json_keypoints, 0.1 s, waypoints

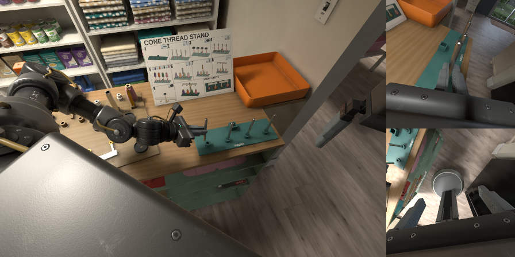R 363 -136 1269, 0 0 -100, 0 -100 0, 110. L 467 193 979, 70 -55 -46, -58 -81 8, 9. Base. Head 29 54. Camera 115 36 1526, 51 29 -81, 49 -87 0
{"right": {"points": [362.7, -136.6, 1388.8, 362.7, -71.4, 1268.9, 362.7, -201.4, 1268.7]}, "left": {"points": [382.9, 258.9, 1034.1, 458.3, 181.6, 979.9, 475.0, 204.7, 977.7]}, "base": [0.0, 0.0, 0.000], "head": [0.511, 0.947]}

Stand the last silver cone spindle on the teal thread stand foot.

{"right": {"points": [362.0, -136.0, 1388.4, 362.1, -70.8, 1268.5, 362.1, -200.8, 1268.3]}, "left": {"points": [385.9, 243.6, 1011.6, 466.7, 170.2, 960.8, 478.7, 186.2, 960.8]}, "base": [0.1, 0.0, 0.000], "head": [0.499, 0.946]}
